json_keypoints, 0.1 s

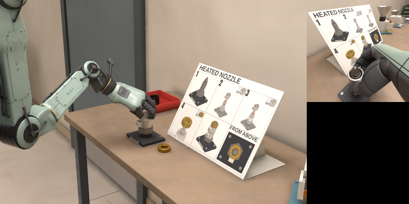R 578 -31 962, 61 9 -79, 15 -99 0, 39, tips 21 27 148, 31 85 150, 8 85 150, -13 52 67. Camera -535 -1095 1561, 69 63 -34, 67 -74 -1
{"arm": {"points": [505.3, -41.7, 1056.5, 574.1, -1.9, 961.9, 582.7, -60.1, 962.0], "thumb": [20.5, 27.2, 148.4], "index": [31.4, 84.9, 149.9], "middle": [7.7, 85.4, 149.6], "ring": [-13.4, 52.1, 67.2]}}

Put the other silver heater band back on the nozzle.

{"arm": {"points": [504.6, -41.7, 1056.2, 573.4, -1.5, 961.7, 582.0, -60.3, 961.7], "thumb": [20.5, 26.2, 148.4], "index": [31.4, 85.9, 149.9], "middle": [7.7, 86.4, 149.6], "ring": [-13.4, 52.2, 67.3]}}
